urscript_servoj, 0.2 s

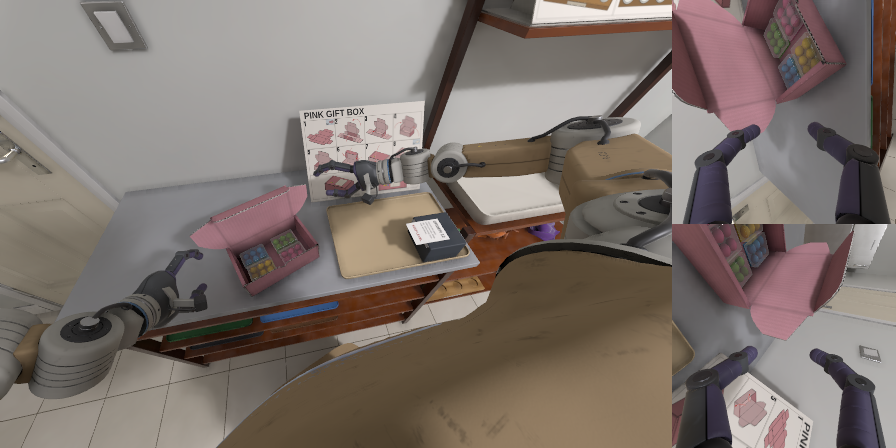R joints 62 70 -90 103 -1 12 62, 493 -259 189, 62 70 -36, 15 35 93, 61, tips 0 -39 146, 0 38 147. L joints 71 38 -92 126 -42 -55 116, 426 100 146, 64 -38 -66, -57 34 -75, 55, tips 0 36 146, 0 -36 147. Torso joints 557. Base. Head -32 52. Camera 81 -41 600, 53 -32 -79, -52 -85 0
servoj([1.0872, 1.2219, -1.5723, 1.7939, -0.0195, 0.2013, 1.0808]) # right
rq_move(132) # right
set_thumb([0.000, -0.039, 0.146]) # right
set_index([0.000, 0.038, 0.147]) # right
servoj([1.2375, 0.6693, -1.5994, 2.1940, -0.7290, -0.9569, 2.0300]) # left
rq_move(143) # left
set_thumb([0.000, 0.036, 0.146]) # left
set_index([0.000, -0.036, 0.147]) # left
set_torso([0.557])
set_base([0.000, 0.000, 0.0000])
set_head([-0.5515, 0.9011])

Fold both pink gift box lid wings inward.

servoj([1.1033, 1.1808, -1.5336, 1.9229, -0.0726, -0.1837, 1.2742]) # right
rq_move(123) # right
set_thumb([0.000, -0.042, 0.146]) # right
set_index([0.000, 0.041, 0.147]) # right
servoj([1.2587, 0.6343, -1.5593, 2.1087, -0.7591, -1.0081, 2.1211]) # left
rq_move(129) # left
set_thumb([0.000, 0.040, 0.146]) # left
set_index([0.000, -0.040, 0.147]) # left
set_base([0.000, 0.000, -0.0001])
set_head([-0.5502, 0.9010])
